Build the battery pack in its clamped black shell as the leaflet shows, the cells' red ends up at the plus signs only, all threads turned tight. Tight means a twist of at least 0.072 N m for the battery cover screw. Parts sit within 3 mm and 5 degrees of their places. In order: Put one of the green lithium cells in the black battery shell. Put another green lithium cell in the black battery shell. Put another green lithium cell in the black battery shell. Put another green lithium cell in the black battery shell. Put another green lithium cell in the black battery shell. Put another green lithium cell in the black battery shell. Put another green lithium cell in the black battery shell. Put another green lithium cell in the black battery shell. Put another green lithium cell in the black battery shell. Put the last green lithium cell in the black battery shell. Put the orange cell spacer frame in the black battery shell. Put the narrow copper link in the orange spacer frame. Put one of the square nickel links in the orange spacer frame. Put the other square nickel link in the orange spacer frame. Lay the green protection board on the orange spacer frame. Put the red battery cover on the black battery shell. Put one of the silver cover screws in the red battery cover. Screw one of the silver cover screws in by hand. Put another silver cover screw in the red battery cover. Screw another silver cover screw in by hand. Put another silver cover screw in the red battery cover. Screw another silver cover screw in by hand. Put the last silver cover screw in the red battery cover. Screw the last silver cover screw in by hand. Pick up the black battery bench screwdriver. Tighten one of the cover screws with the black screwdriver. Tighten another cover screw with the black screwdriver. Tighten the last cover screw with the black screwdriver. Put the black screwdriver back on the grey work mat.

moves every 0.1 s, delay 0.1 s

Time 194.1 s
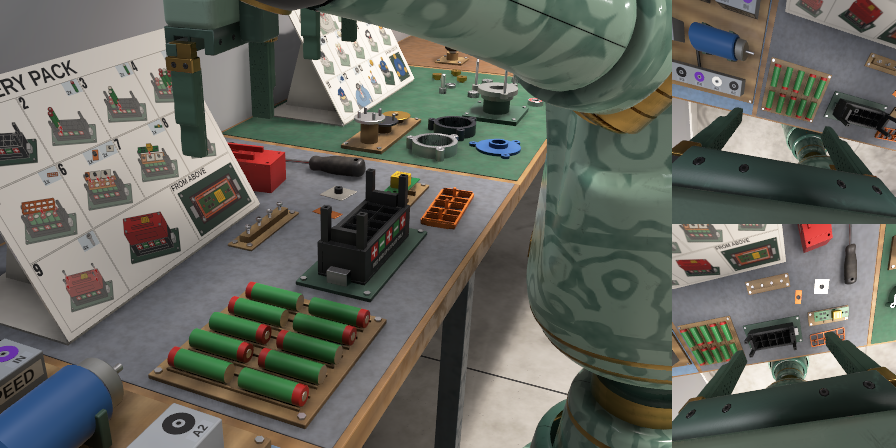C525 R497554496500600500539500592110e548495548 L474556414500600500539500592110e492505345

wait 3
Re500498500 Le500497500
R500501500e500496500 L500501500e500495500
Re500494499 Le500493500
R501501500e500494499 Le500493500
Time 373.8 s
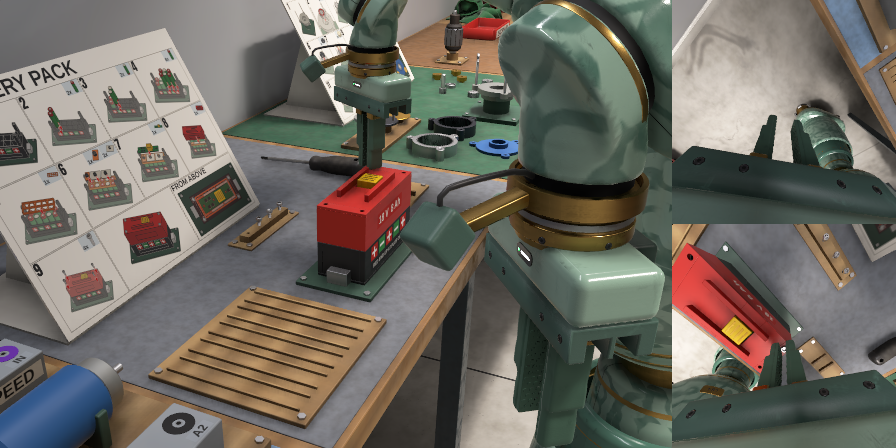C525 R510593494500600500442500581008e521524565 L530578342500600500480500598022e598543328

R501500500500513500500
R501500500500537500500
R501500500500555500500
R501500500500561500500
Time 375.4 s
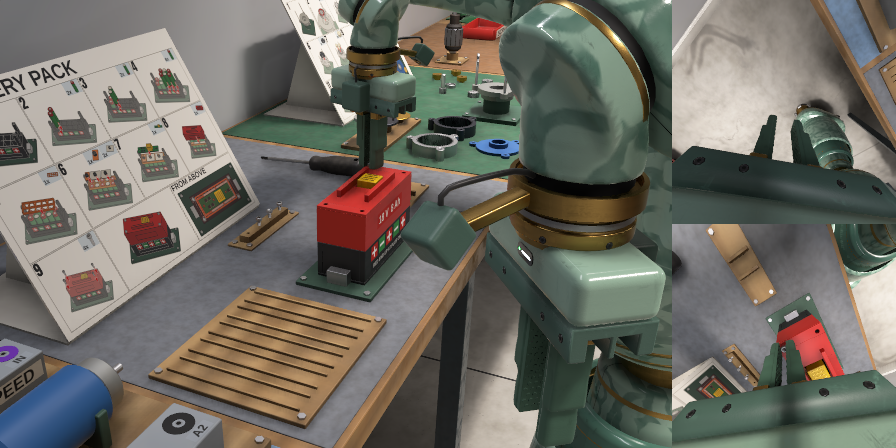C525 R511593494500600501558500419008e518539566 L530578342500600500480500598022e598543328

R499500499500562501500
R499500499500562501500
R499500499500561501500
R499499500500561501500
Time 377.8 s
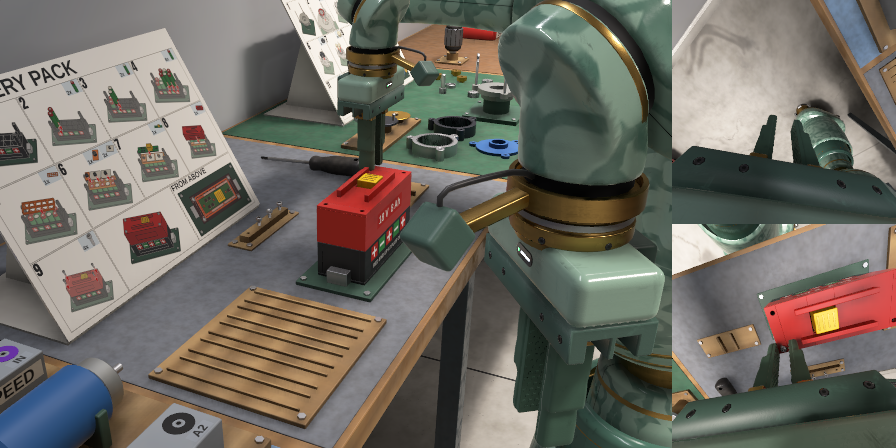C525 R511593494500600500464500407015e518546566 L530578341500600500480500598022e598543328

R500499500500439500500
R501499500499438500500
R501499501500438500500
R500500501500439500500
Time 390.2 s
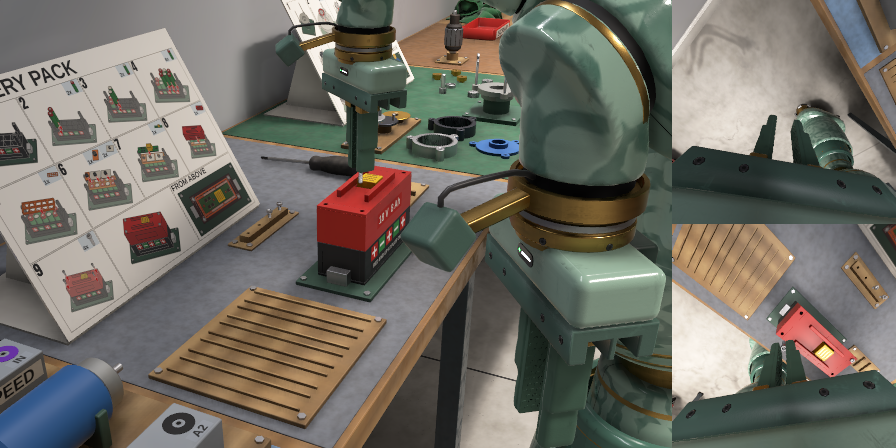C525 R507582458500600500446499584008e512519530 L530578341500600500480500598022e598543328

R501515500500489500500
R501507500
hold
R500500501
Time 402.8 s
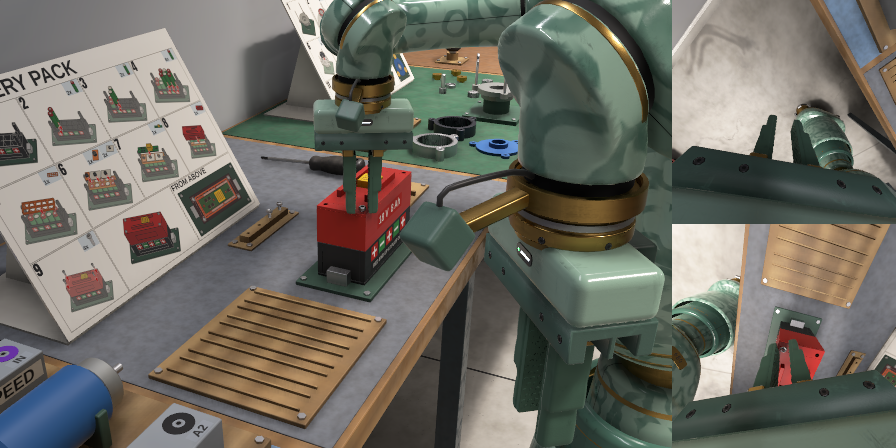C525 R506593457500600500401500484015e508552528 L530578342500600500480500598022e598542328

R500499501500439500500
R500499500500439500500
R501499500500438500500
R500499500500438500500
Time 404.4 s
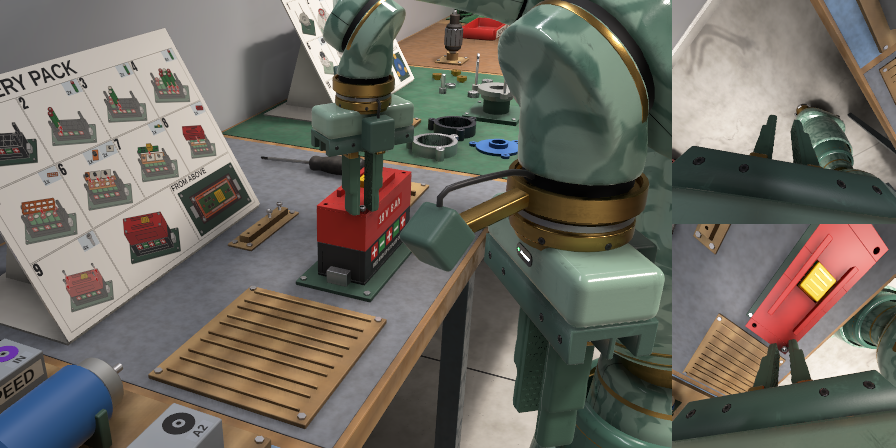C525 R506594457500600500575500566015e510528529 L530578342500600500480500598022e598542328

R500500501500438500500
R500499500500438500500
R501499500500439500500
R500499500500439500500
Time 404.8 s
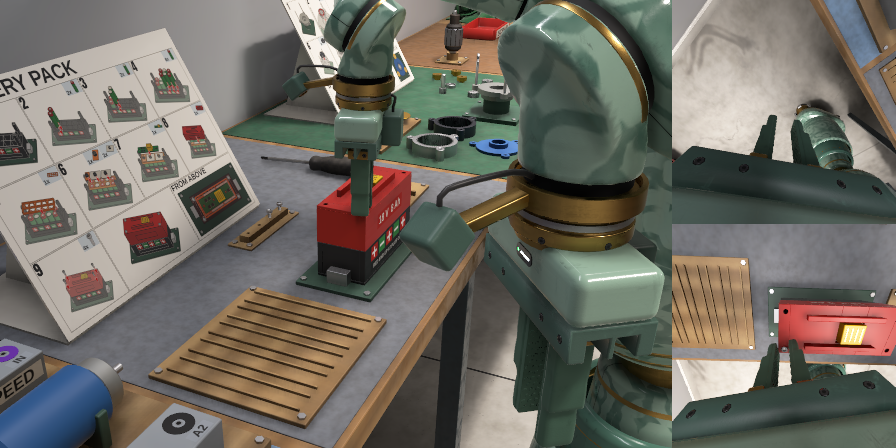C525 R507594457500600500495500600015e510525529 L530578342500600500480500598022e598542328

R500499500500442500500
R500499500500463500500
R501499501500486500500
R501500500
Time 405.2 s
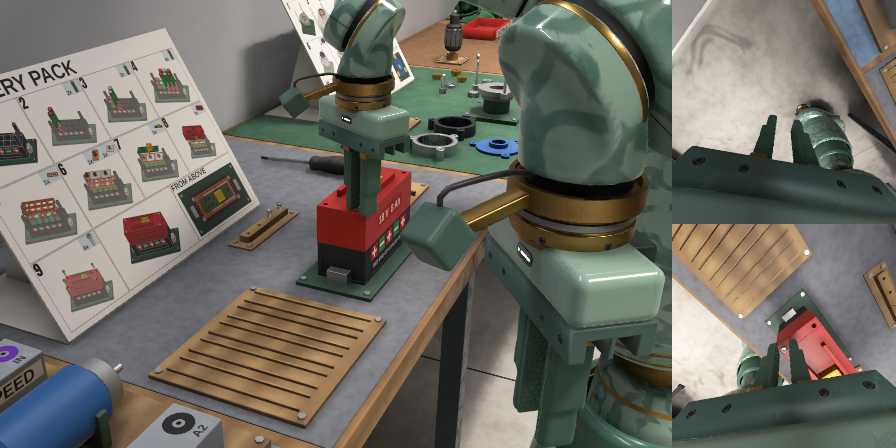C525 R506594457500600500435500576015e511523528 L530578341500600500480500598022e598542328

hold
R500500500500500500485
hold
hold
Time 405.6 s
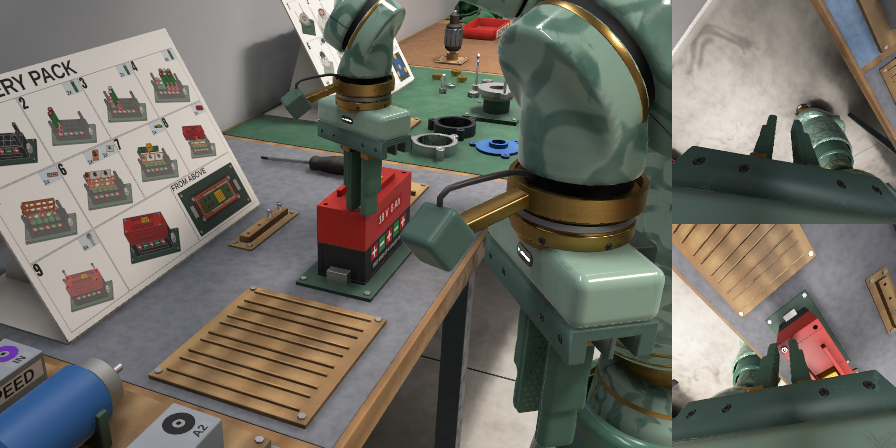C525 R506594457500600500435500576008e511524528 L530578342500600500480500598022e598542328

hold
R501499500500504500500
R501499500500525500500
R501499500500548500500
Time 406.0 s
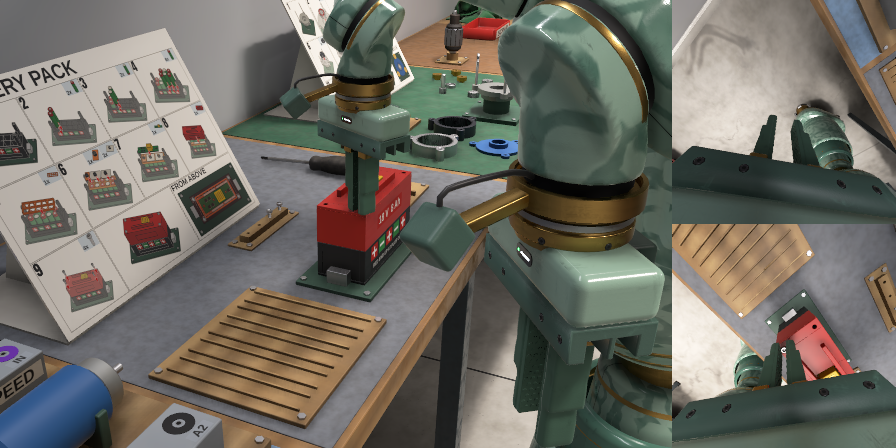C525 R506594457500600500446500584008e511524528 L530578342500600500480500598022e598542328

R501499500500559500500
R501499500500562500500
R501499500500562500500e497511502
R501499499500562500500
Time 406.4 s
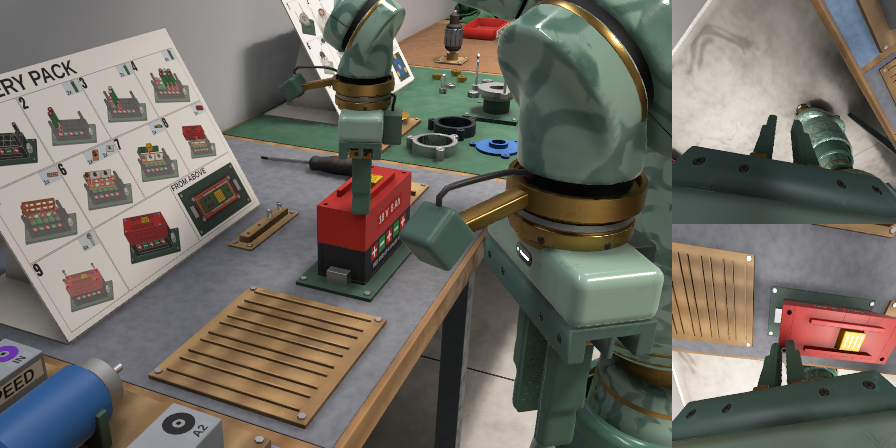C525 R506594457500600500519500598008e510525529 L530578342500600500480500598022e598542328

R501499499499562500500
R501499499499562500500
R501499499499562500500
R501499499499562500500
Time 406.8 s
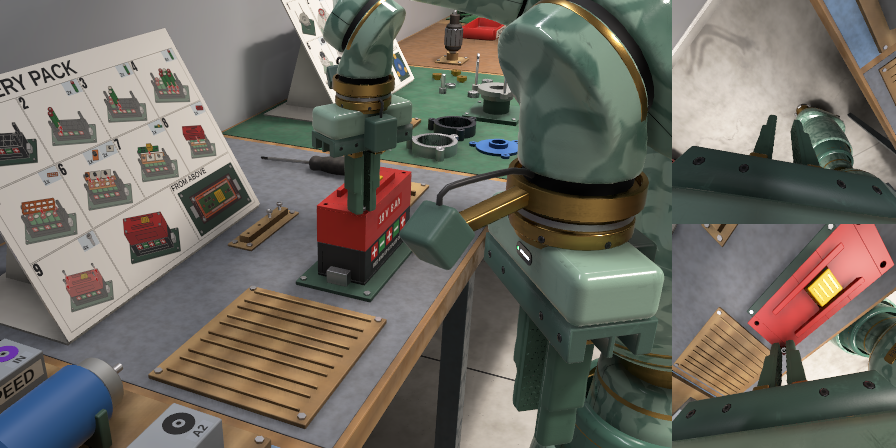C525 R507594458500600501588500547008e509530529 L530578342500600500480500598022e598543328

R500499499499562500500
R500499498500562500500
R500499498500563500500
R500499498499562501500
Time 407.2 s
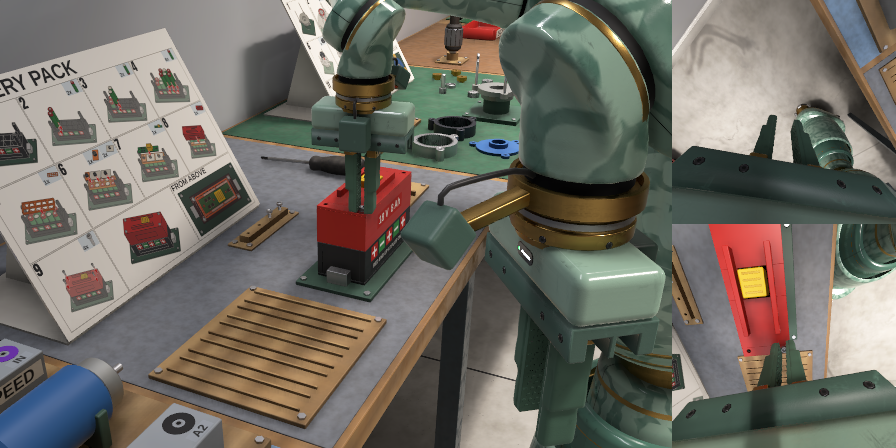C525 R507594458501600501592500460008e508533530 L530578342500600500480500598022e598543328

R499499499499562501500e498516501
R499499499500562501500
R499499499500563500500
R499499499499562501500
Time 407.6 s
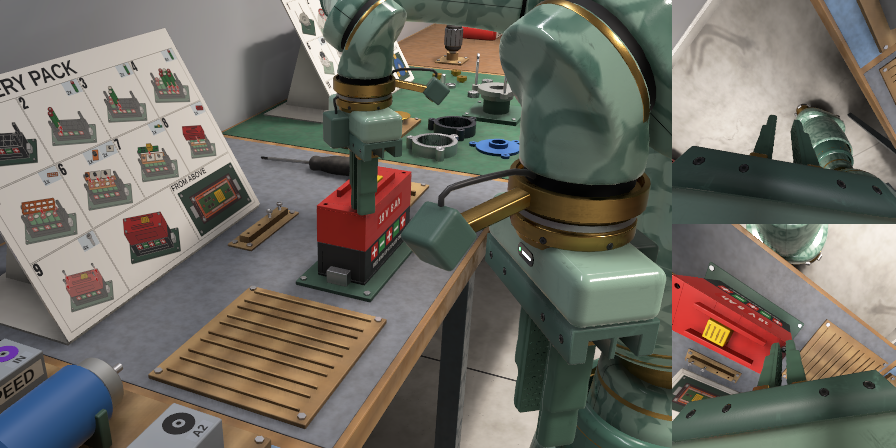C525 R507594457501600501515501401008e508540530 L530578341500600500480500598022e598543328

R499499499500562501500
R499499499500562501500
R499499500500563500500e500518498
R499499500500562500500
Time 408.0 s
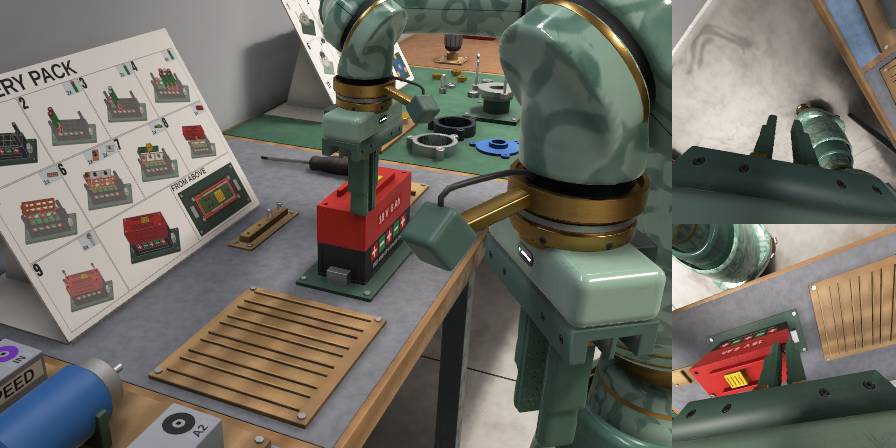C525 R507594457500600501441500419008e507544529 L530578341500600500480500598022e598543328

R499499500500562501500
R500499500500562501500
R500499500500562501500
R500499500500558500510
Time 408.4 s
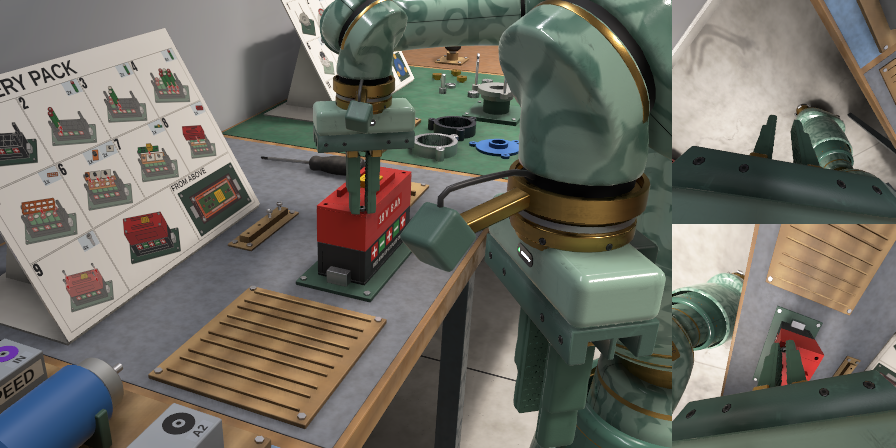C525 R506594457500600501400500508008e508553528 L530578341500600500480500598022e598543328

R500499500499537500507
R501499500499514500500
R501500501500502500500
R501500500500496500500
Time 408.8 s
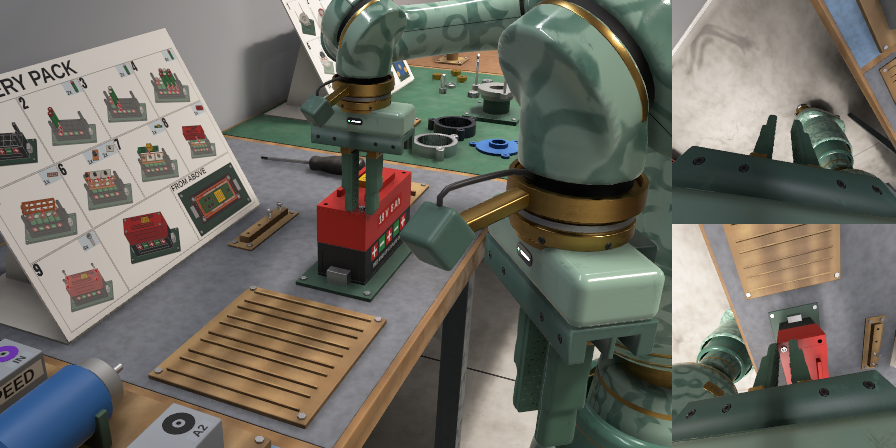C525 R506593457500600500408500540015e508556528 L530578342500600500480500598022e598543328

R500499500500475500500
R500499500500452500500e499489502
R500499501500440500500
R501500501500438500500
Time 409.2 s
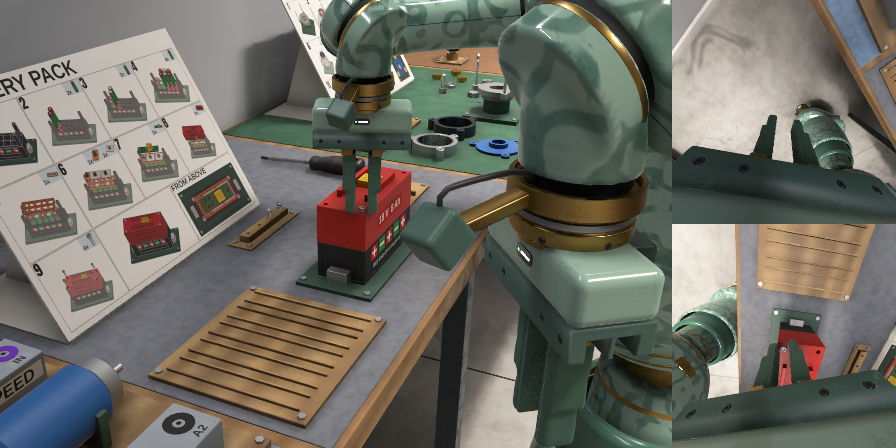C525 R506593457500600500400500495015e508553528 L530578342500600500480500598022e598543328

R501499500500438500500
R501499500500439500500
R500499500500439500500
R500500501500438500500
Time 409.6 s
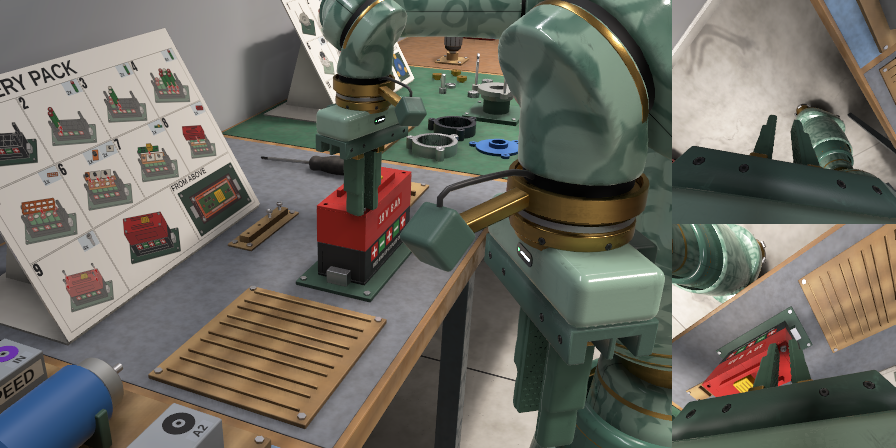C525 R507593457500600500441500419015e507546529 L530578341500600500480500598022e598542328

R500500501500438500500e501488502
R501499500500438500500
R501499500500439500500
R501499500500439500500
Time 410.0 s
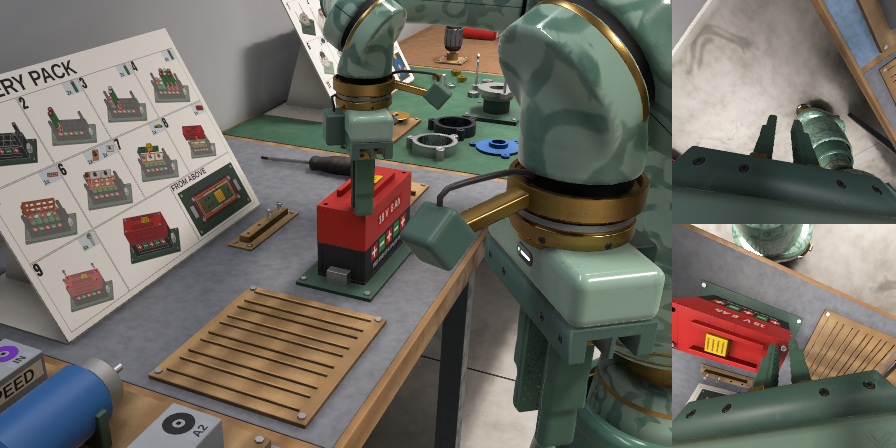C525 R507594457500600500537501407015e508538530 L530578342500600500480500598022e598542328

R500499500500438499500
R500499500500438499500
R500500500499438500500
R500500500499438500500e501492501
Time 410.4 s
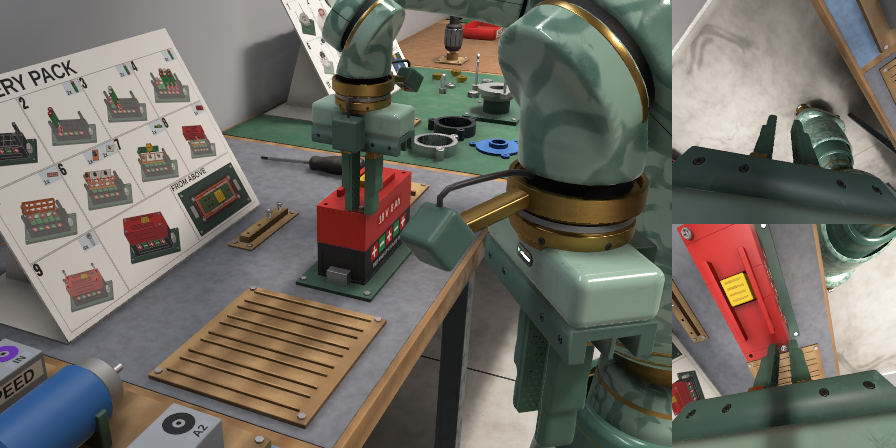C525 R506594457500600500596500472015e509533529 L530578341500600500480500598022e598542328

R501499501500438500500
R501499501500439500500
R500499500500439500500
R500499500500438500500
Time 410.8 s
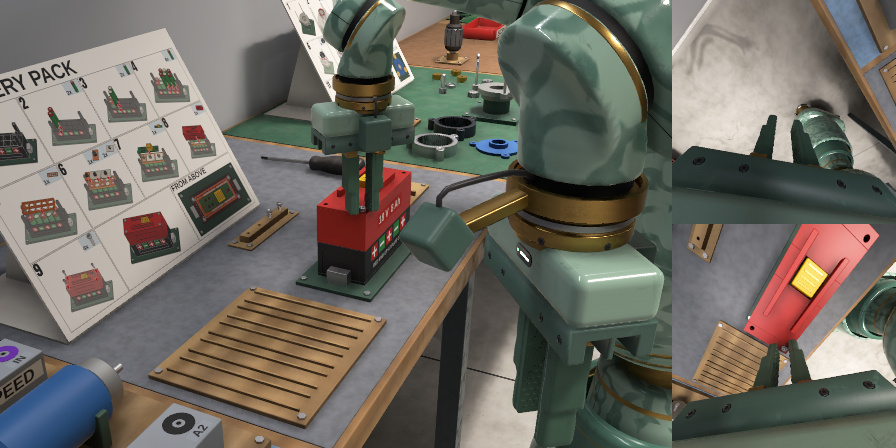C525 R507594457500600500582500557015e509529529 L530578341500600500480500598022e598543328

R500499500500438500500
R501500500500438500500
R501500500500438500500
R500499500500438500500
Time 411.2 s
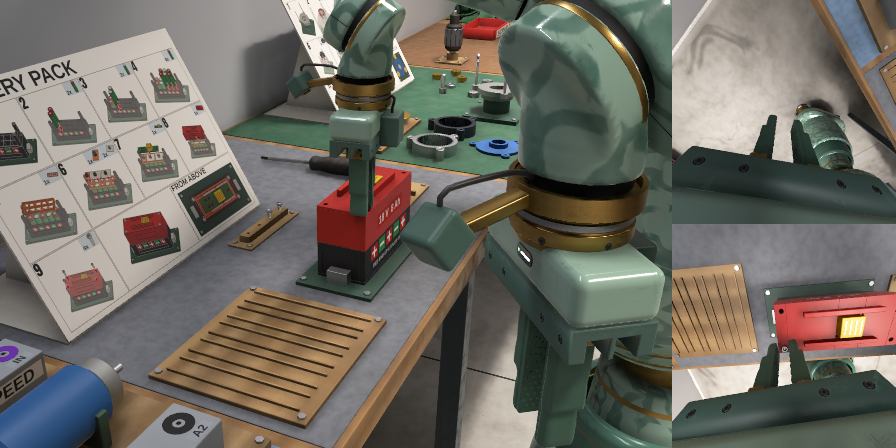C525 R507594457500600500506500600015e510525528 L530578341500600500480500598022e598543328

R500499500500439500500
R500499500500443500500
R501499501500463500500
R501500500500485500500
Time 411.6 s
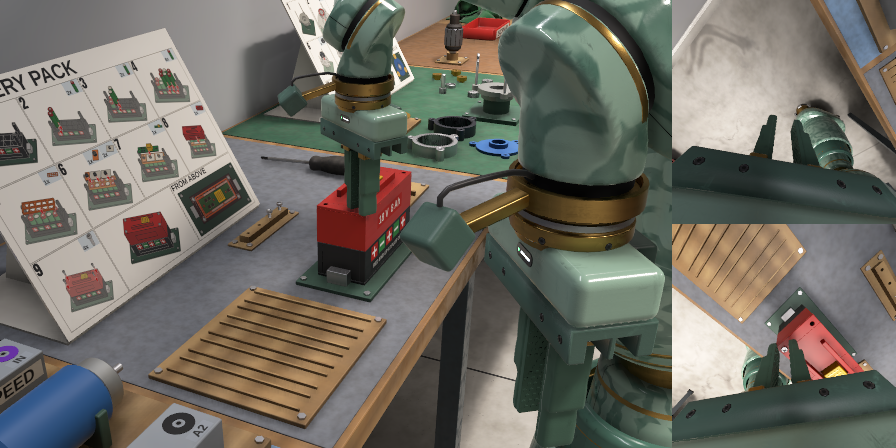C525 R506594457500600500439500579015e511523528 L530578341500600500480500598022e598543328

hold
hold
R500499501500501500485
hold
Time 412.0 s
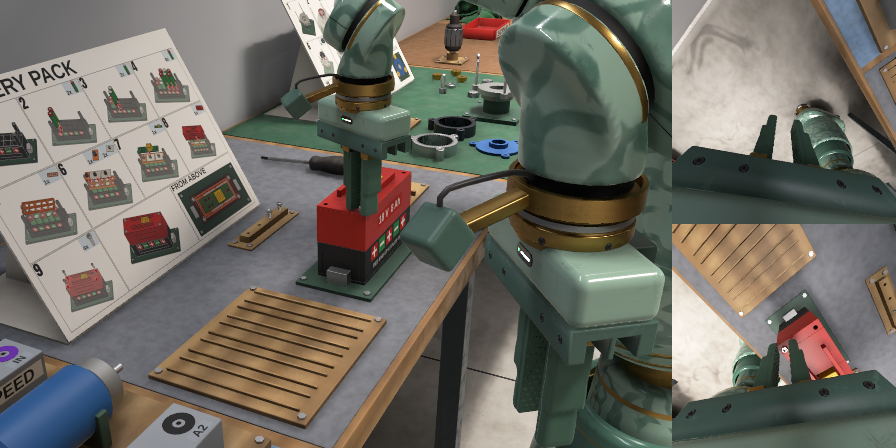C525 R507594457500600500434500576012e511523528 L530578341500600500480500598022e598543328

R501499500
hold
R501499500500504500500
R501499500500525500500e499504501
R501499500500547500500
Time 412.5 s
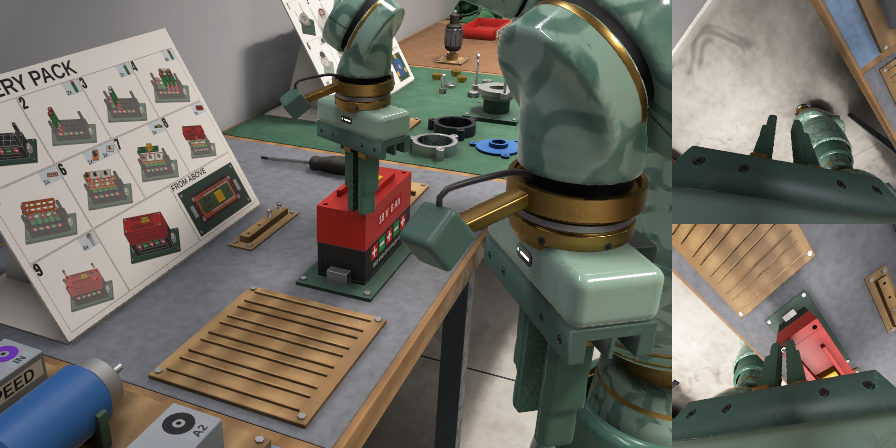C525 R506594457500600500440500580008e511523528 L530578342500600500480500598022e598542328

R501499500500559500500
R501499500500561500500
R501499500500562500500
R501499499499562500500e497511503
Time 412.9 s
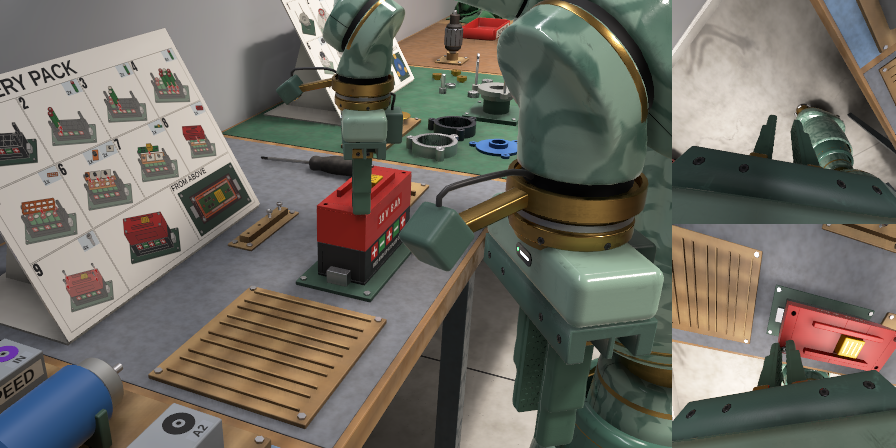C525 R506594457500600500508500600008e510525528 L530578342500600500480500598022e598542328

R501499499499562500500
R501499499499562500500
R501499499499562500500
R501499499499562500500
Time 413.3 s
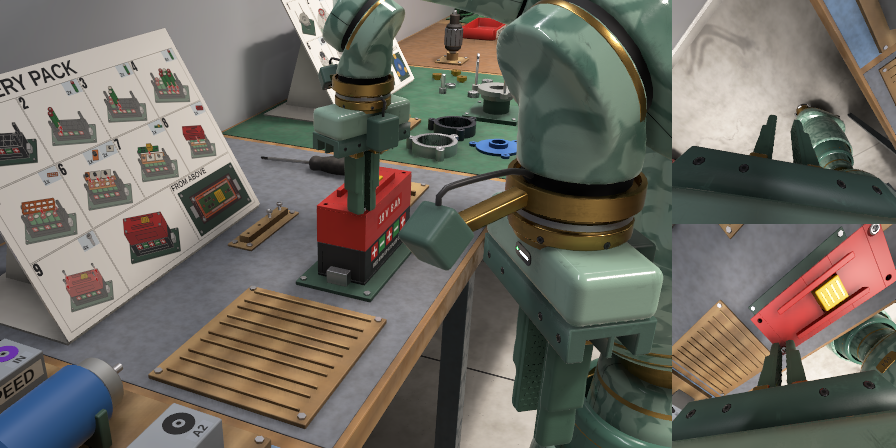C525 R506594458500600501583500556008e509529529 L530578342500600500480500598022e598543328

R500499498499562500500
R500499498500562500500
R500499498500562500500e498513500
R500499498500562501500
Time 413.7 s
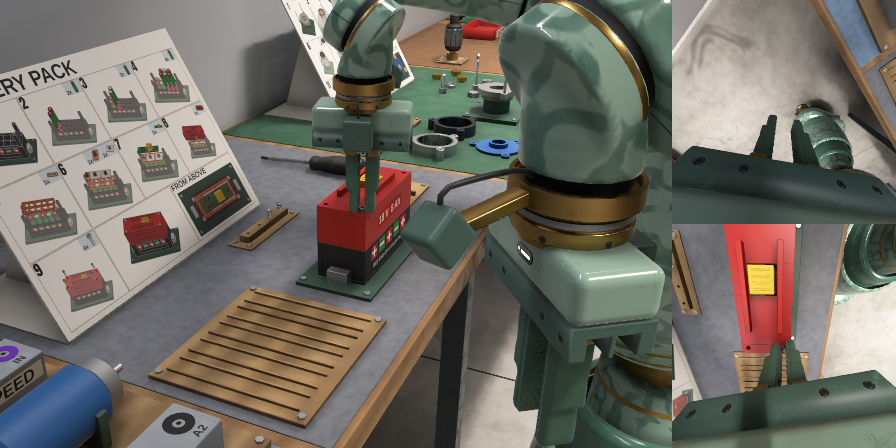C525 R507594458501600501592500460008e508534529 L530578342500600500480500598022e598542328

R499499498499562501500
R499499499499562501500
R499499499499562501500
R499499499500562501500e499516500
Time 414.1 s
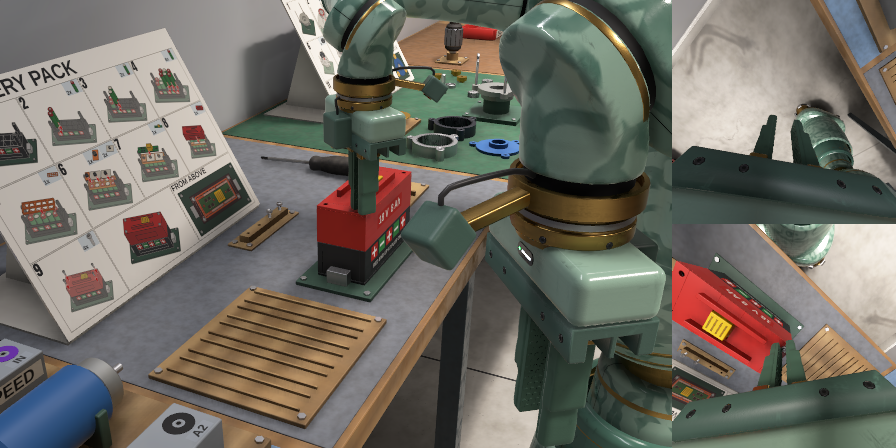C525 R507594457500600500526500403008e508539530 L530578341500600500480500598022e598542328

R499499499500562501500
R499499499500562500500
R499499500500562500500
R499499500500562501500
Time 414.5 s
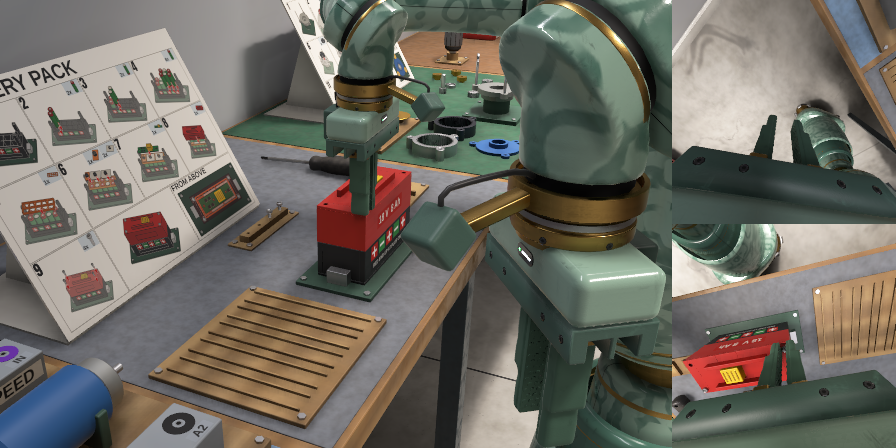C525 R507594457501600500441501420008e508546529 L530578341500600500480500598022e598542328

R499499500500562501500
R499499500500562501500
R500499501500562500500e501520497
R500499501500558500500
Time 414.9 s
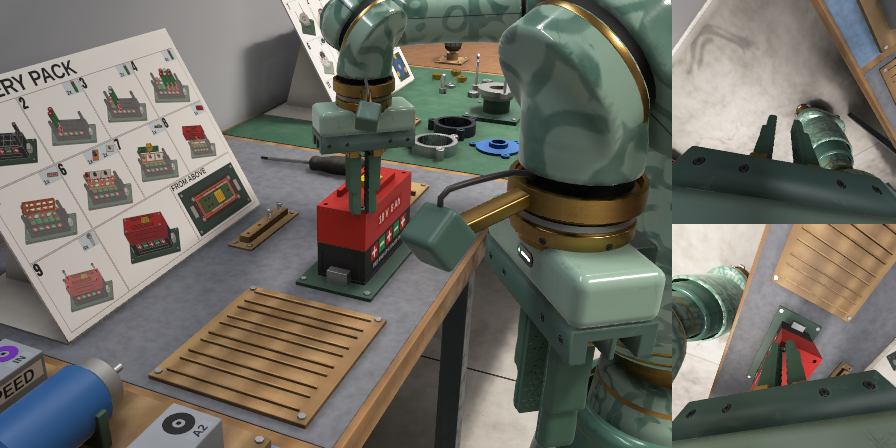C525 R506594457500600500400500497008e508553528 L530578341500600500480500598022e598542328

R500499501500537500500
hold
R501499500500502500500
hold
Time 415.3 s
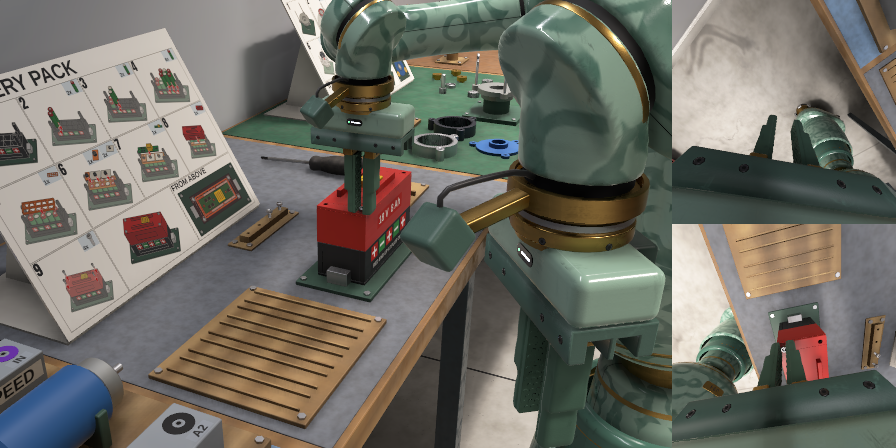C525 R506593457500600500408500540008e508556527 L530578341500600500480500598022e598542328

hold
R501499501500499500512
hold
R500498500
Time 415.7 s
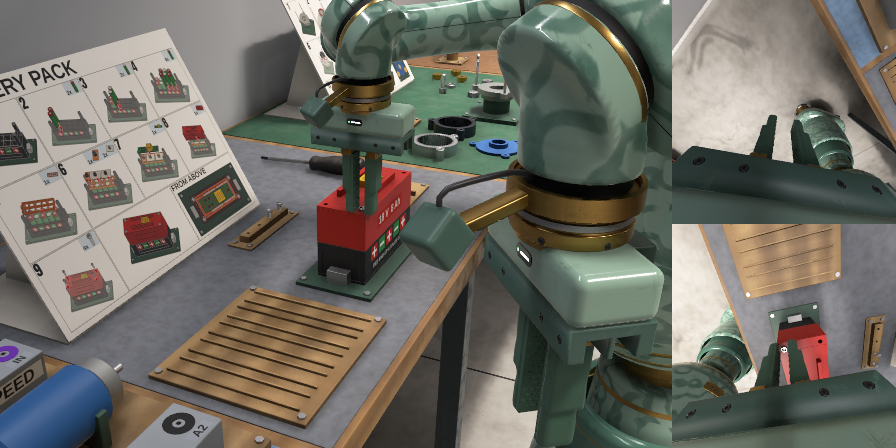C525 R506593457500600500408500540020e508556528 L530578342500600500480500598022e598542328

R500490500500498500500
R501480500500495500500
R501467500500484500500
R500458501500471500500
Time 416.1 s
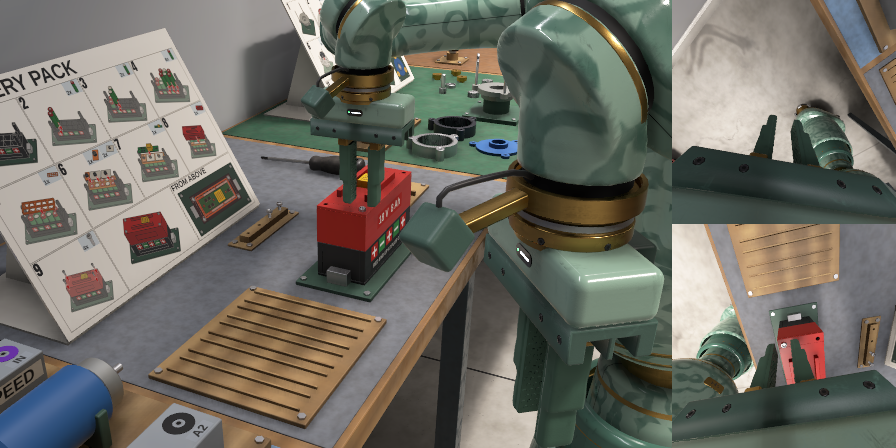C525 R506589457500600500407500536020e508553527 L530578341500600500480500598022e598542328

R496453506499460500500
R491455513499454500500
R481467527500451500500
R472481539500449500500
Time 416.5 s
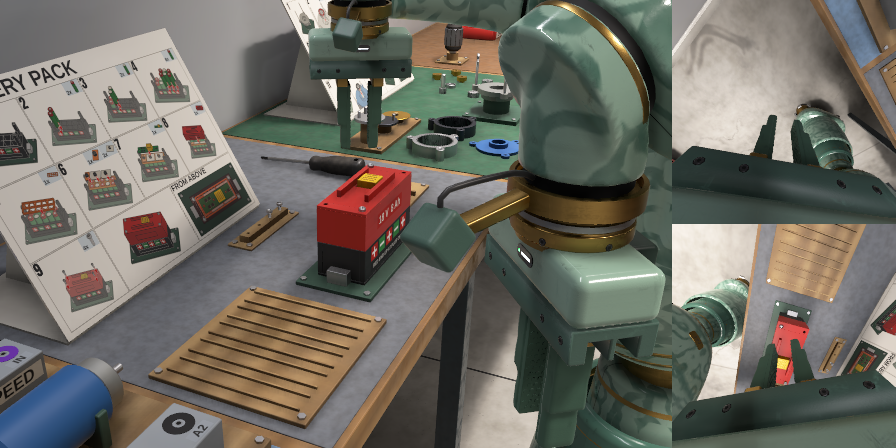C525 R504569461500600500403500476020e509532533 L530578341500600500480500598022e598542328

R465492549500448500500
R461498554500448500500
R460500556500448501500
R461501555500447501500
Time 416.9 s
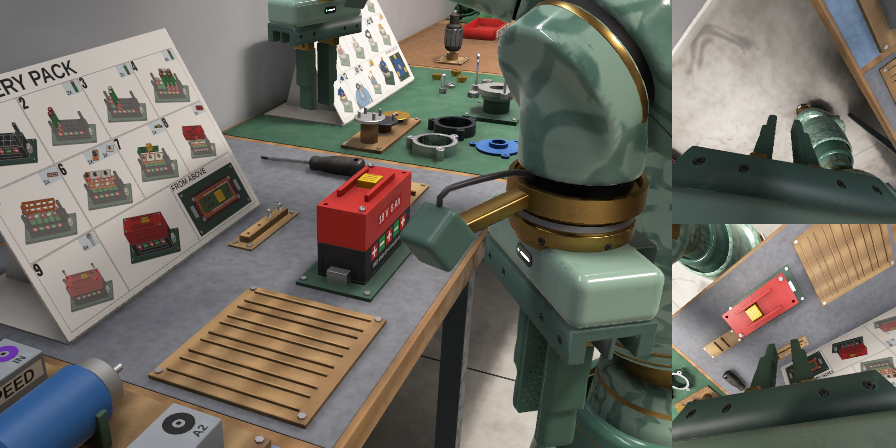C525 R491567478500600500438500422020e512527546 L530578342500600500480500598022e598542328

R466510548500446501500
R473523538500446501500e506510521
R483540524501446501500
R491554513501446501500
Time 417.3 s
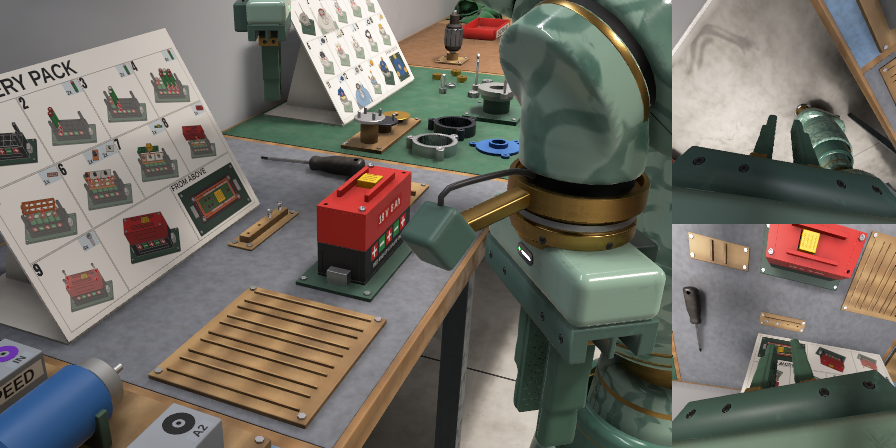C525 R476571498500600499510499401020e517526558 L530578342500600500480500598022e598542328

R497559505501449501500
R500558501500454500500
R501549499500462500500
R501539500500471500500
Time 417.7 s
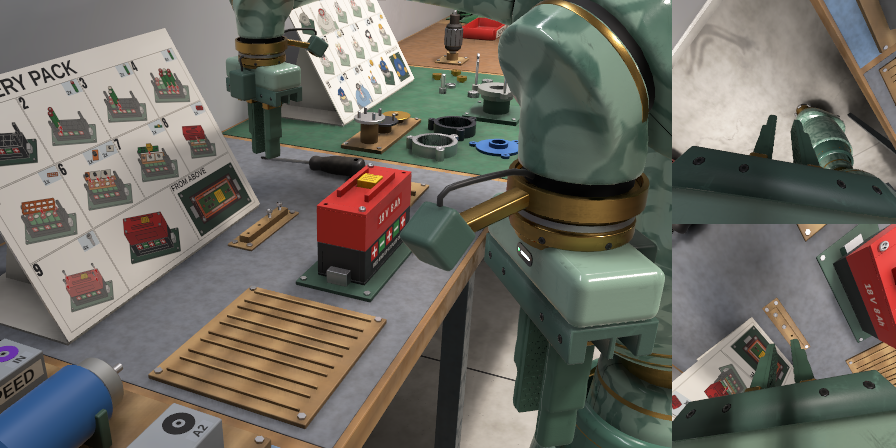C525 R474595502500600500574500433020e516537561 L530578342500600500480500598022e598542328

R500527500500482501500
R500518500500491501500
R501508500
hold
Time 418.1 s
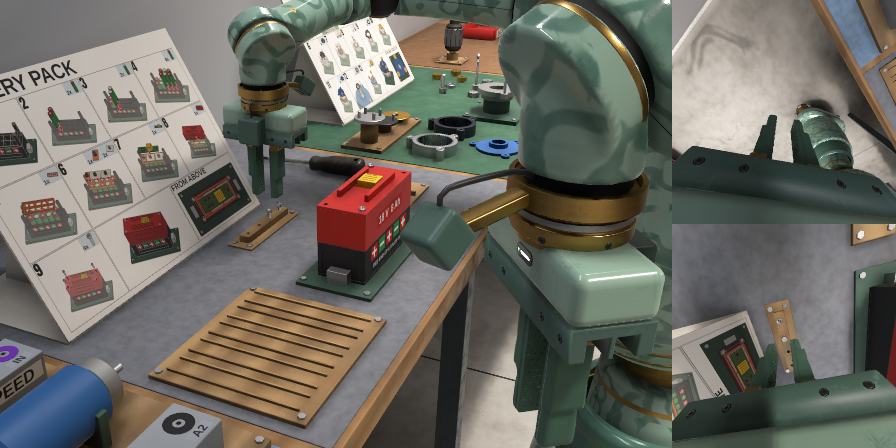C525 R474608501500600500591500459020e515543560 L530578342500600500480500598022e598542328

hold
hold
R500500500
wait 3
R501505500
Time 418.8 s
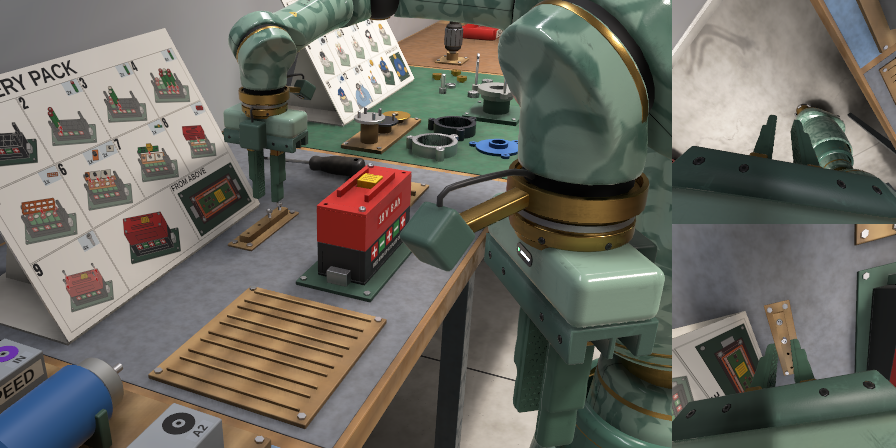C525 R474609501500600500591500458020e515543560 L530578342500600500480500598022e598542328

R500510500
R500513500
R500511500
R501507500
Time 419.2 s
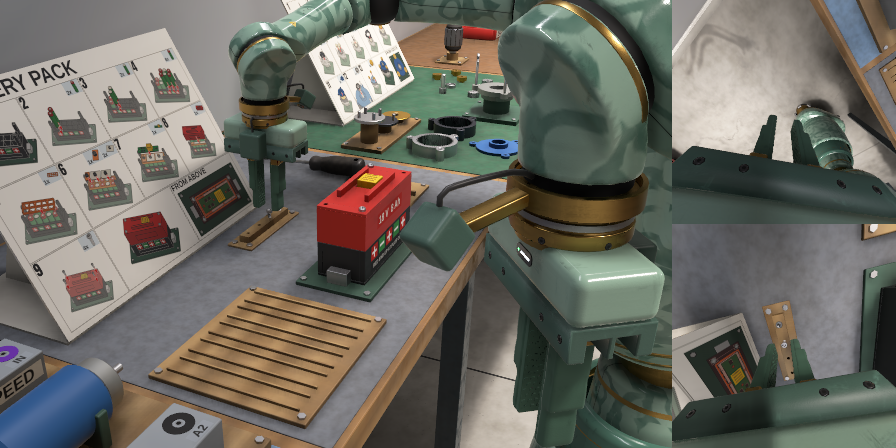C525 R474613501500600500591500458020e515546560 L530578342500600500480500598022e598542328

R501503501
hold
hold
R500499500500500500480
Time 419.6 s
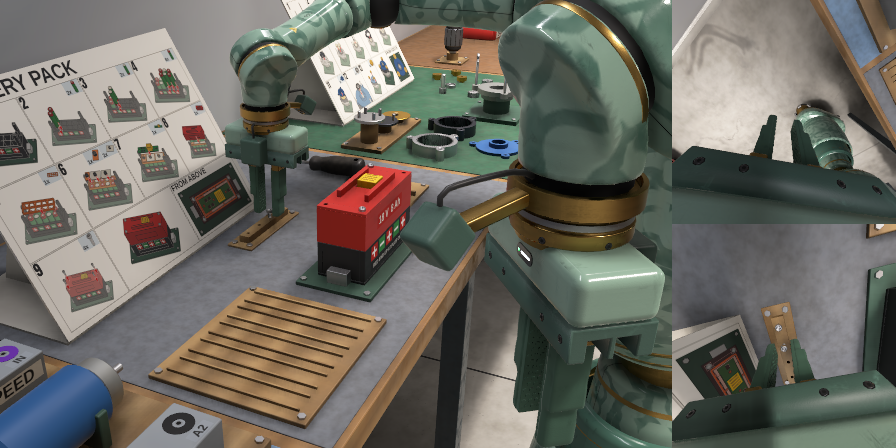C525 R474614501500600500591500458020e515546560 L530578342500600500480500598022e598542328

hold
hold
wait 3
R500489500
R500477500500499500500
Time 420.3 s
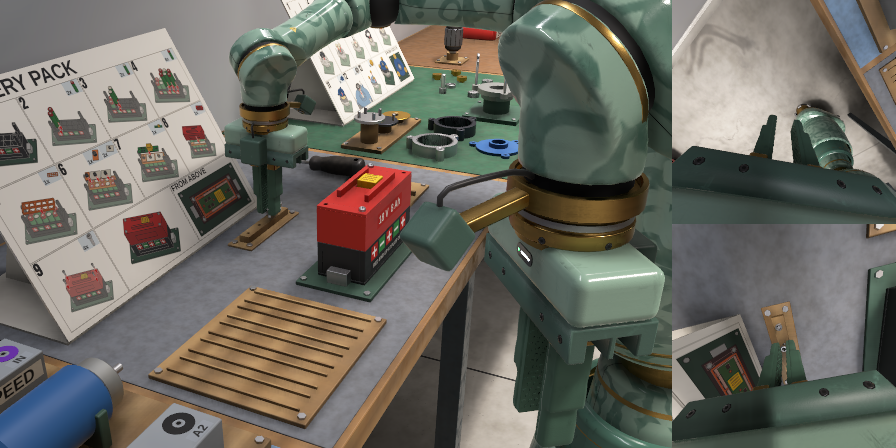C525 R474614501500600500591500458008e515545560 L530578342500600500480500598022e598543328

R501463500500493500500
R501453500500484499500
R500448499500469499500
R501449498500457500500
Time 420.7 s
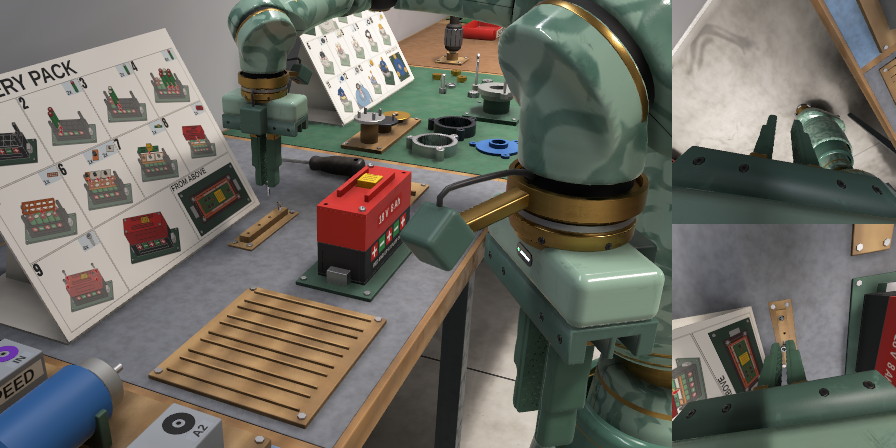C525 R474597501500600500596500474008e516534560 L530578342500600500480500598022e598542328

R505455493500451500500
R509462485500448500500
R515475473500446500500
R521487462500446500500
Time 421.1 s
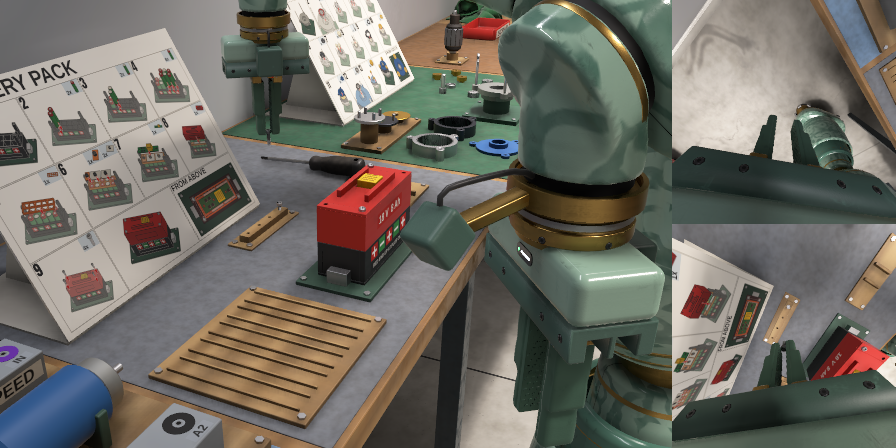C525 R476580497499600500590501544008e517523556 L530578342500600500480500598022e598542328

R525495456500446500500
R526498453500446500500
R527499453500447500500
R526500454500449500500
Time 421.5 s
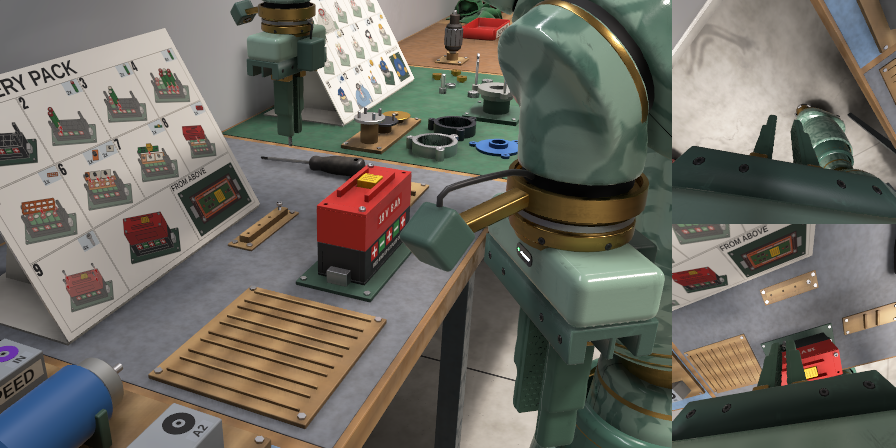C525 R485578481500600500541500591008e515520547 L530578342500600500480500598022e598542328

R522502460499455499500
R517505469499461499500
R511513482500466500500
R505519492500472500500
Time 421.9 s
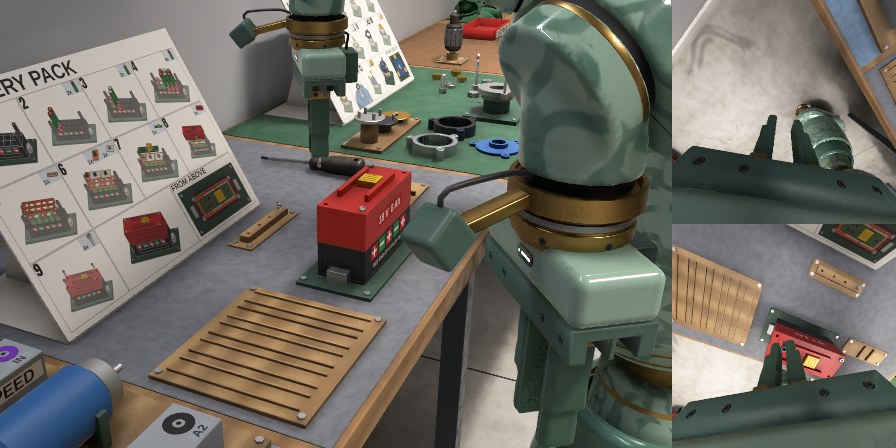C525 R495580463500600500470500595008e512520533 L530578341500600500480500598022e598542328

R502519499500481500500
R501515500500490500500
R500507500
R500502500
